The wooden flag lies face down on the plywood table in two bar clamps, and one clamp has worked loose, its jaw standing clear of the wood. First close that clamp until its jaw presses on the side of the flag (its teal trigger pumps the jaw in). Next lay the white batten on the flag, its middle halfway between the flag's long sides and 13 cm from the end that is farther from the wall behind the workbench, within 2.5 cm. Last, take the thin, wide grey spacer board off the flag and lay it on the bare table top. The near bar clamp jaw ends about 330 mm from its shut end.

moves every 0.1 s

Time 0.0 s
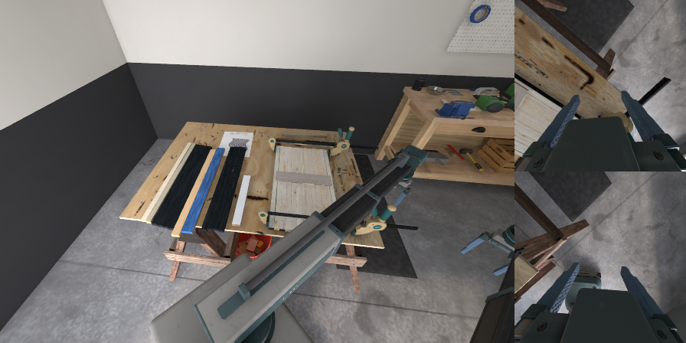C544 R691677327500600500561500421080e670614311 L638677394500600500561500421080e618614379

R499498499 L499498499500500500484
R496498501501499499500 L492498503501499499500
R490498503502497497500 L480498508502497497500
R484497505504495496500 L467497514504495495500
R480497506505494495500 L457497518505494494500
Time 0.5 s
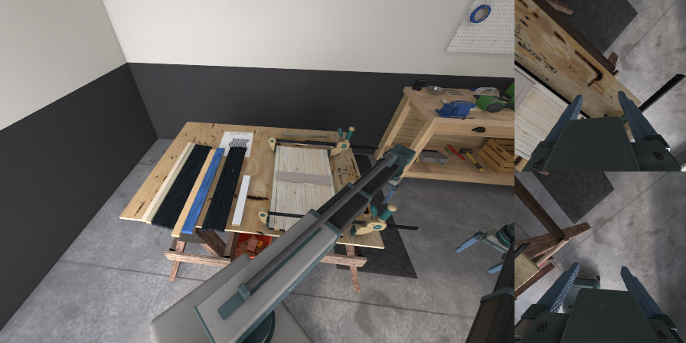C544 R687677329504600504565500424080e665614310 L628677398504600504565500424064e609614379

R477496506505493494500 L452496520506493494500
R476496507505492494500 L452496521506492494500
R477495507506492494500 L452495521506492494500
R478495508507493494500 L452495521506493495500
R477494508506493494500 L451494520507493495500
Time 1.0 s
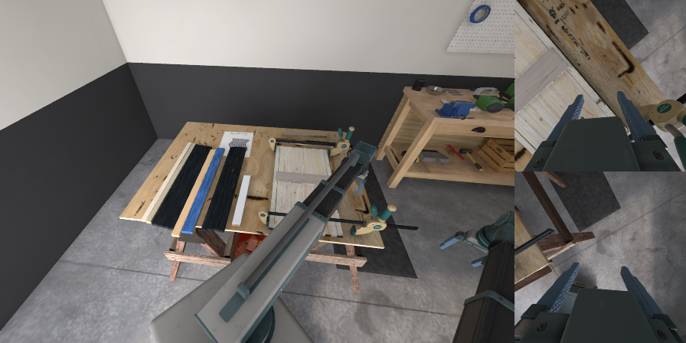C544 R676676333513598515574500433080e648614306 L606676409513598514574500433064e580614381

R477494507506493495500 L451494520507493495500
R477494507507492495500 L450493519507493495500
R477493508507492495500 L450493518507492495500
R477492507507493495500 L450492517507492495500
R476492507507493496500 L450491516508493496500
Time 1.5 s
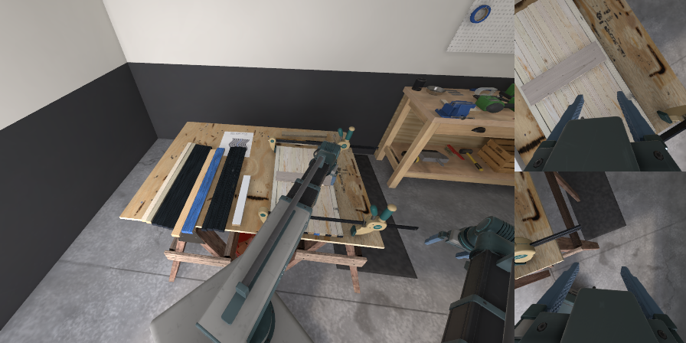C544 R664673337520594528583500444080e633614301 L579673419520594529583499444064e553614380

R476492508507493496500 L450491514508493496500
R477491508507493496500 L449490512508492496500
R477490507507492496500 L448490511508492496500
R476490507508492496500 L447489509508492497500
R475490507508493497500 L448489508508493497500
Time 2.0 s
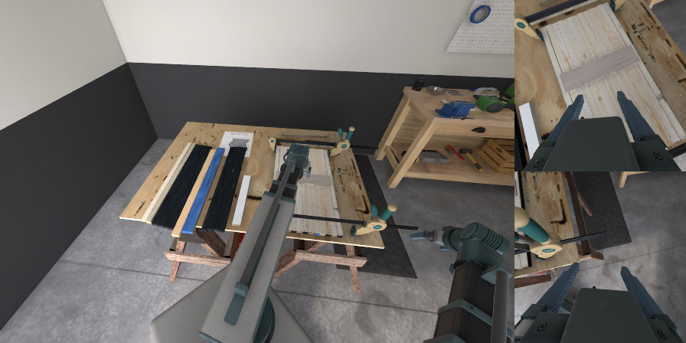C544 R650669342522587545590500457080e620614296 L549668427522586546590500457064e528614375

R476490507508493497500 L448489507508493497500
R476489507508492497500 L447488506508492497500
R476488507508492497500 L448487504508492497500
R475488507508493497500 L448487502509492497500
R475488507508493498500 L448487501509492498500
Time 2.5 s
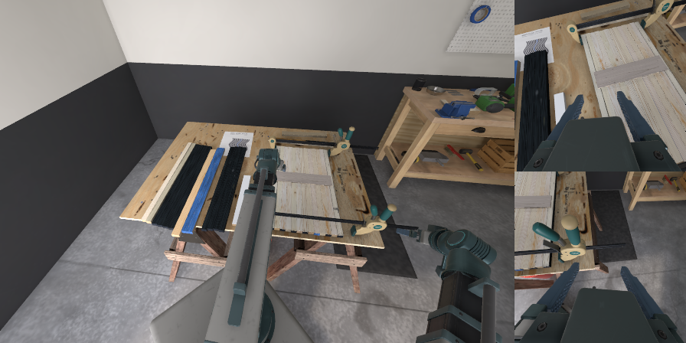C544 R637663347519578559595500470080e609614290 L521663430519577561595500470064e506614367

R476487507508492498500 L448486502508493498500
R476486508508492498500 L447485502508493498500
R475486507508493498500 L447485502508492499500
R475486507508493499500 L447485501509492499500
R477487506508493499500 L453486501508493499500
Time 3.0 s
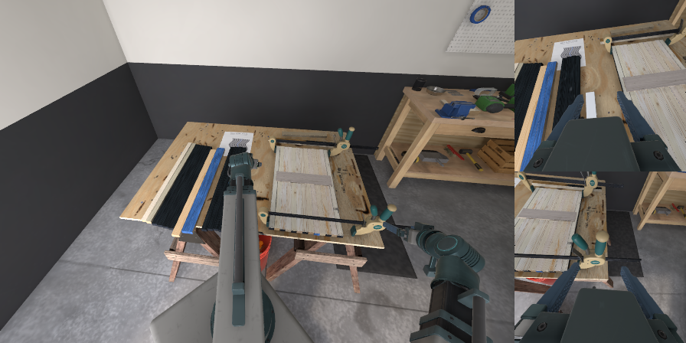C544 R624657351512568572599500483080e601614286 L492656431513566574599500483064e488614360

R481489505507494499500 L461488500507494499500
R489493503504496500500 L475492500504496500500
R496496501 L489496500
hold
hold
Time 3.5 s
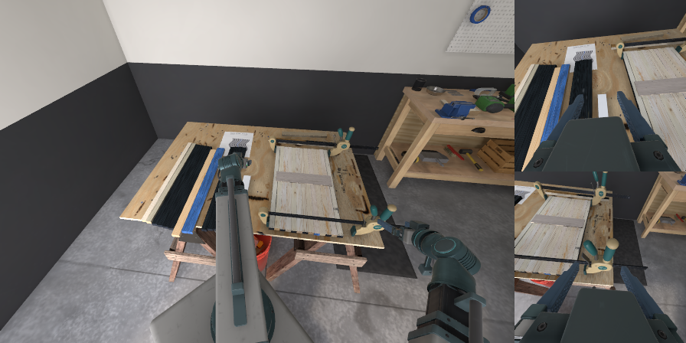C544 R620655352509565576599500488080e598614285 L484654432510562578599500488064e481614358

hold
hold
R500499498
L501498498501500500500
R500499498
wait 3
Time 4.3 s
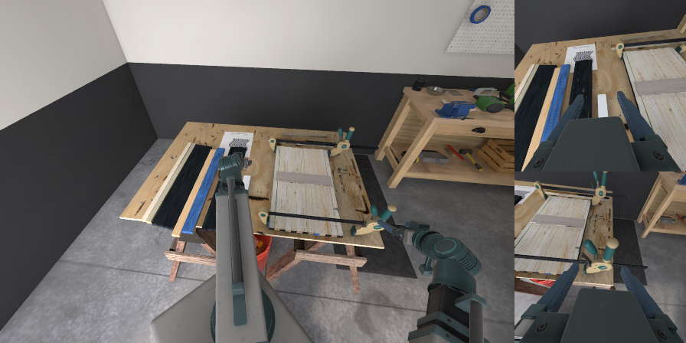C544 R620655352509565576599500488080e598614284 L484653431510562578599500488064e481614357

R500501499e499503499 L500502499e500503499
R500507499e499510499 L500508499e500510499
R500516499e500517500 L500516499e500517500
R500523499e500521501 L500523499e500521501
R500527499e500523502 L500527499e500523503
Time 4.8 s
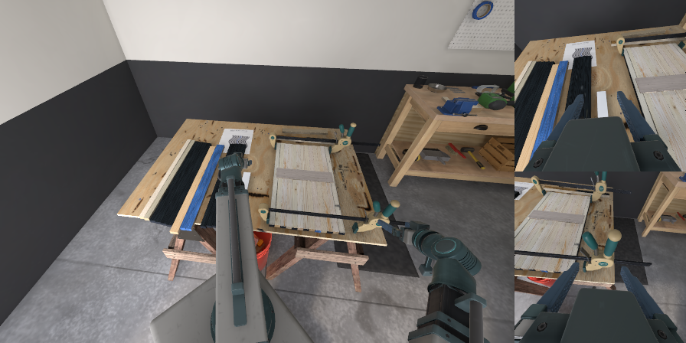C544 R620655352509565576599500488080e598614284 L484653431509562578599500488064e481614358

R500526499501500500500e500522502 L500526499e500522502
R500525499e500522501 L500525499e500522501
R500522499e500522500 L500522498e500522500
R500518499e499522497 L500518499e500522497
R500509499 L500509499
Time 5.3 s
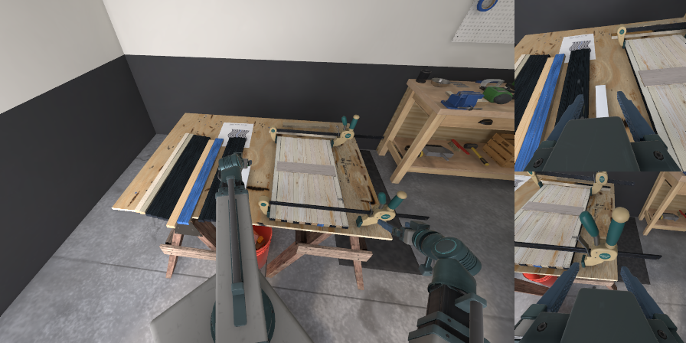C544 R620655352509564576599500488080e598613284 L484653431510562578599500488064e481613357

hold
hold
hold
hold
R502499510
R505499522
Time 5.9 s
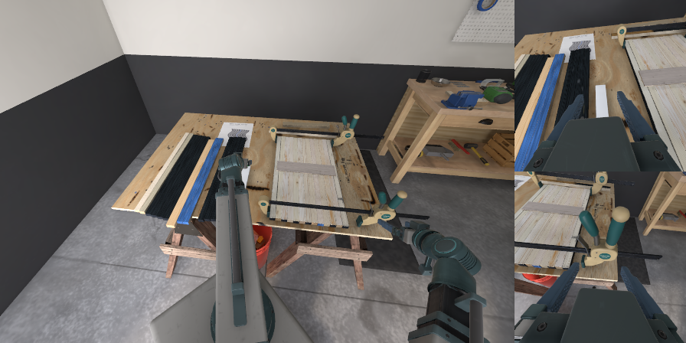C544 R620655354509564576599500488080e599614286 L484653431510562578599500488064e481614358

R507499531
R506499534
R504498529501500499500
R503498522
R502499517
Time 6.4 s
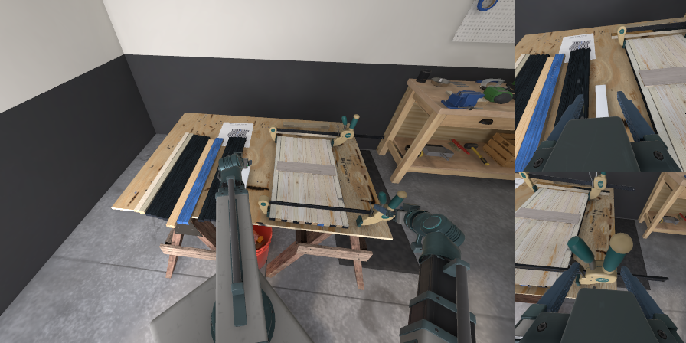C544 R623655369510564576599499488080e602614300 L484653431510562578599500488064e481614357

R502499516
R502499514
R501498510
R500498505
hold
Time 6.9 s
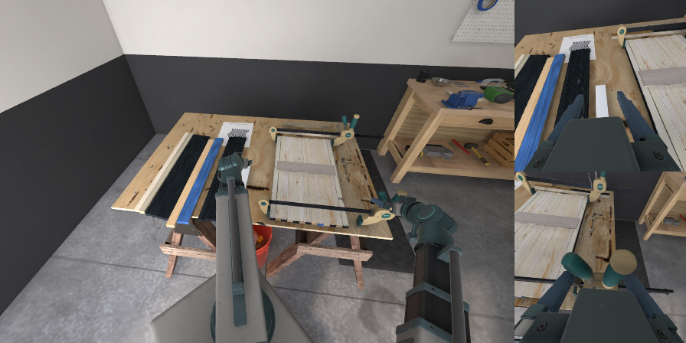C544 R623654376510564577599499488080e603614307 L484653431510561578599500488064e481614357

hold
R500499499500500500464
hold
hold
hold
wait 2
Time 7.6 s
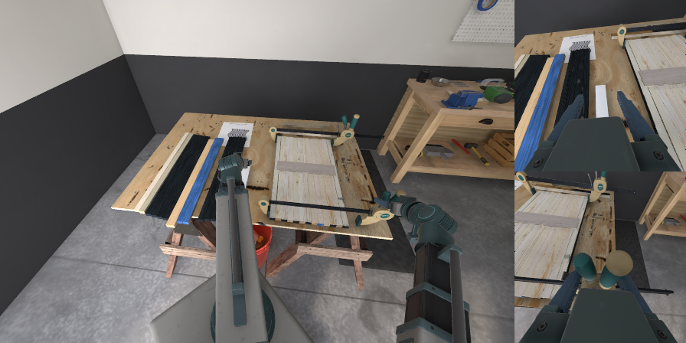C544 R624654376509564577599499488060e604614307 L484653431510561578599500488064e481614357

R499499499500501500525
R497499499
R496499500
R493499500
R493499500
R499498498500501500469
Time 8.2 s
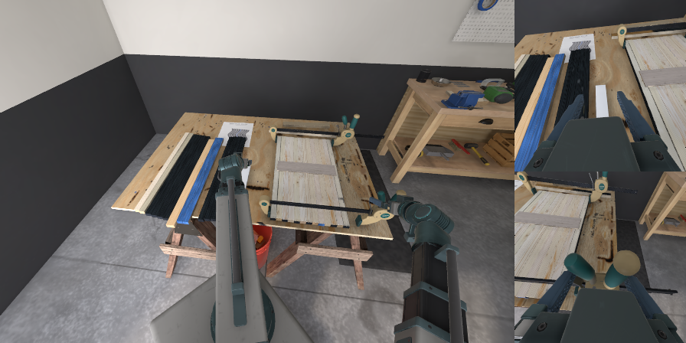C544 R622654377510564576599499488080e602614307 L484653431510562578599500488064e481614357

hold
R500498499
hold
hold
hold
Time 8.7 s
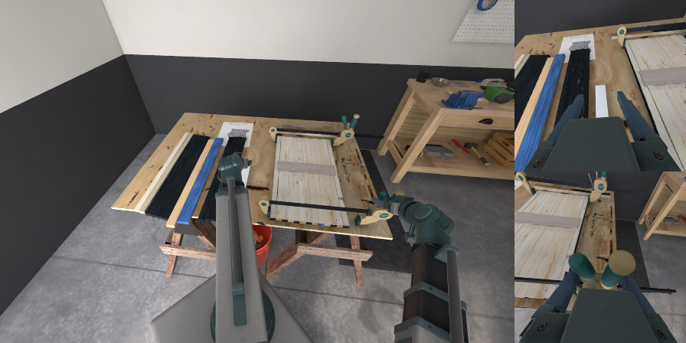C544 R622654377510564577599499488060e602614307 L484653431510561578599500488064e481614357

R498499499500500500520
R497499499
R495499500
R493499500
R492499500500500500490
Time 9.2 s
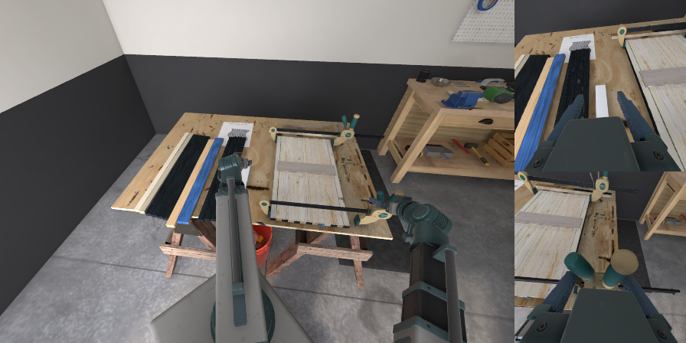C544 R620654377510564576599499488079e601614307 L484653431510562578599500488064e481614357

hold
R499498499500500500464
L500498499
hold
hold
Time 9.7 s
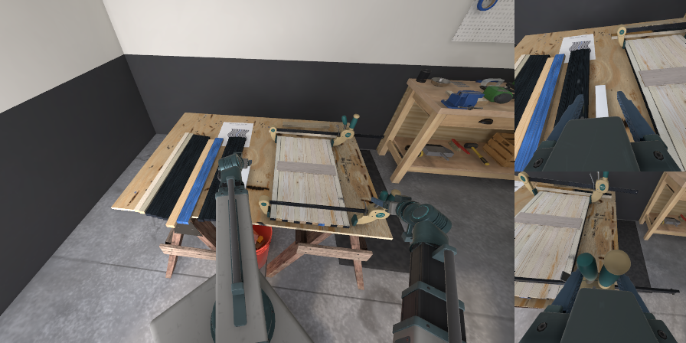C544 R620654377510564577599500488055e601614307 L484653431510561578599500488064e481614357

R498499499500500500525
R497499499
R496499499
R493499500
R495497500
R497498498500500500464
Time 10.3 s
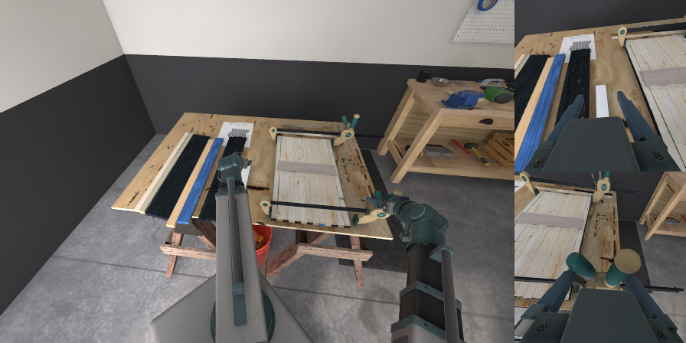C544 R618654377510563577599499488080e599614307 L484653431510561578599500488064e481614357

hold
hold
hold
hold
hold
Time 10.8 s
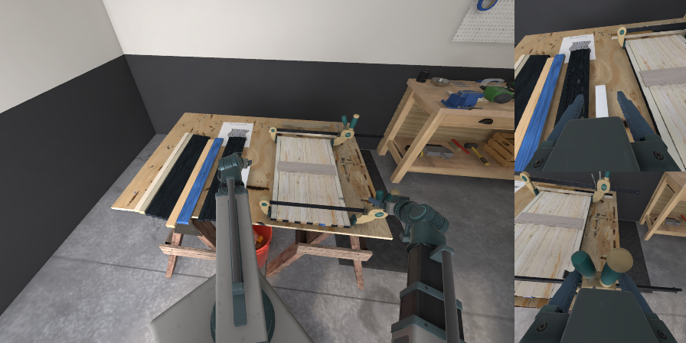C544 R618654377509563577599499488056e599614307 L484653431510561578599500488064e481614357

hold
R498499500
R498499500500501500526
R496499500 L500499499
R495499500
R494499501
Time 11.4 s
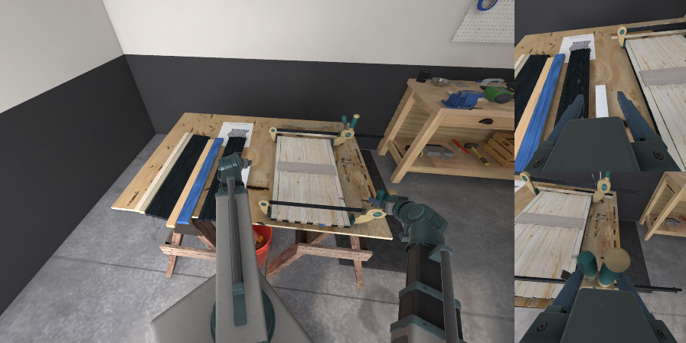C544 R618654377510564577599499488054e598614307 L484653431510562578599500488064e481614357

R494499500
R498498499500500501490
R500498498500500501464
L500498499
hold
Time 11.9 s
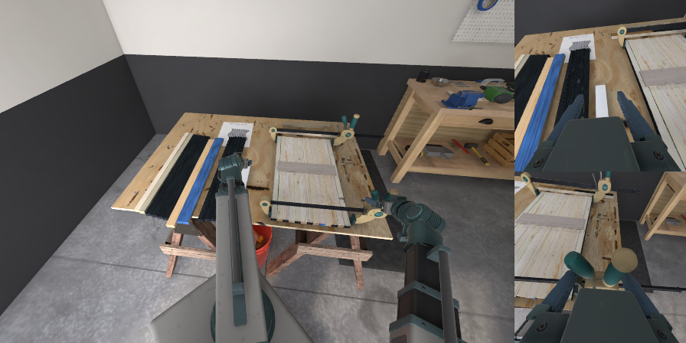C544 R617654377510563577599500488067e597614307 L484653431510562578599500488064e481614357

hold
hold
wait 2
R497499500499500500526
R495499500
R493499500
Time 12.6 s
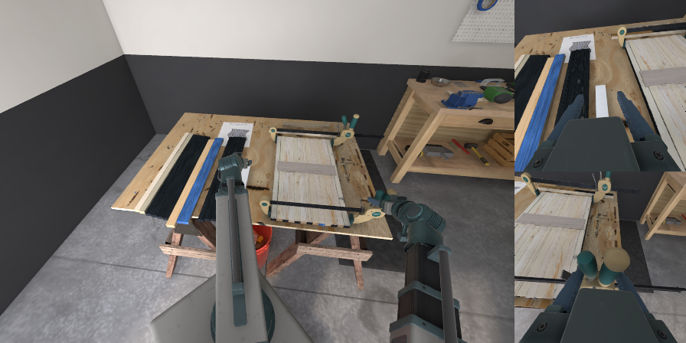C544 R617654377509564577599500488054e597614307 L484653431510561578599500488064e481614357

R492499501500500500490
R498498499
R499499499500500500500
R499499499
hold
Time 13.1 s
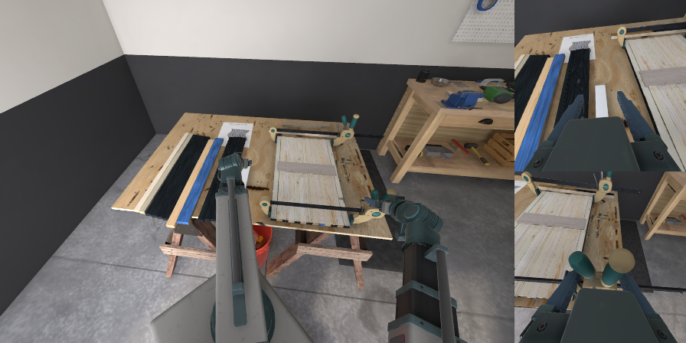C544 R615655377510564576599499488065e596614307 L484653431510562578599500488064e481614357

hold
R497499500 L499499499
hold
hold
hold
R496499500500500500515
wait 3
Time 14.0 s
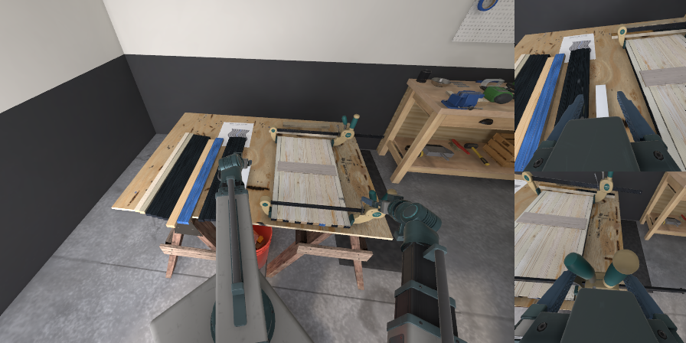C544 R615655378510564576599499488080e596614307 L484653431510562578599500488064e481614357

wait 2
L500499499
hold
R500499496
R499499493
R499498488
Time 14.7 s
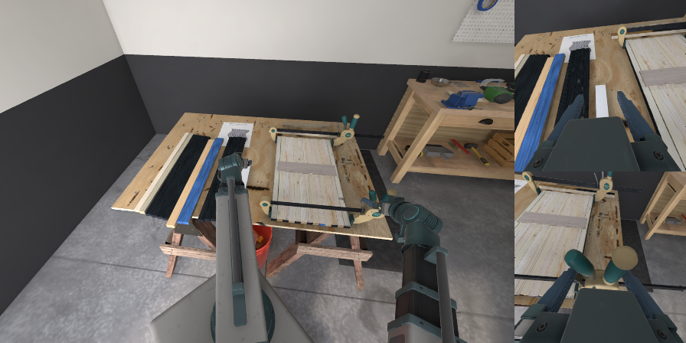C544 R615655376510564576599499488080e596614306 L484653431510562578599500488064e481614357

R498498484
R497499477
R496499469
R496499462
R495499457
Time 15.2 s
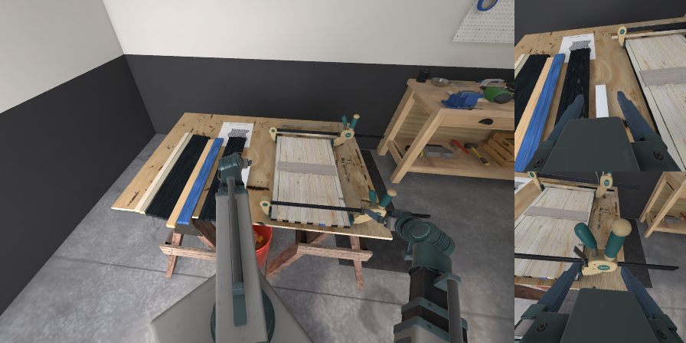C544 R613655363510564576599499488080e593614293 L484653431510562578599500488064e481614357

R495499459
R496499468
R498499479
hold
hold
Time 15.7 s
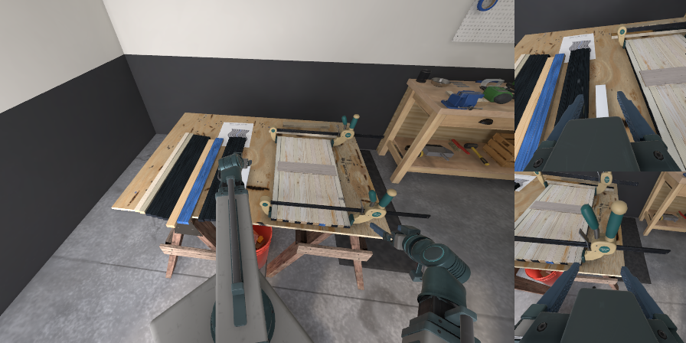C544 R611654349510564576599499488080e590614280 L484653431510562578599500488064e481614358

hold
hold
hold
R500503499e500504500 L500503499e500504500
R500510499e500511500 L500510499e500511500
R500518499e500518500 L500518499e500518500
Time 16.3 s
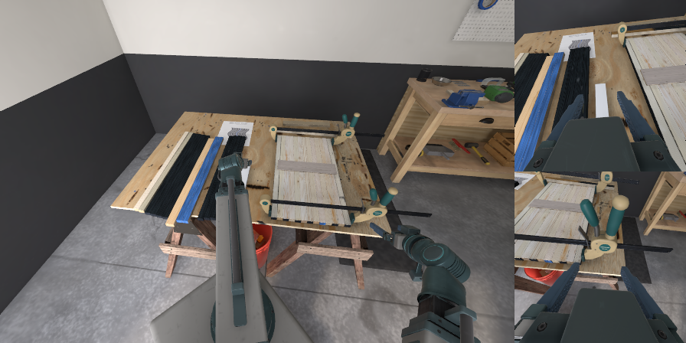C544 R611654349510564576599499488080e590613280 L484653431510562578599500488064e481613357

R500524499e501522501 L500523499e500522501
R500528499e501523503 L500528499e500523503
R500526499e501522502 L500526499e500522503
R500525499e500522501 L500525499e500522501
R500524499502500500500e500522500 L500524499e500522501
